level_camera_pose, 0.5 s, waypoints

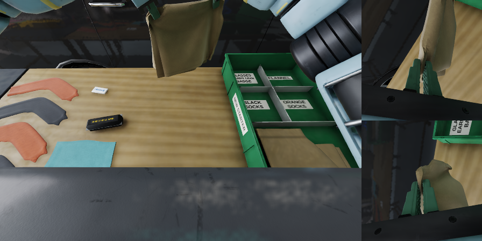R 111 148 548, 20 79 58, 36 49 -79, 7. L -75 146 457, 20 79 58, 37 49 -79, 7. Base. Head 0 58. Camera 518, 0 85 53, 100 0 0
R528537387520579558536549421007 L481536364520579558537549421007 B500500500 E500500

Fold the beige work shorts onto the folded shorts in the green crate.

R528537387520579558536549421004 L481536364520579558536550421006 B489483479
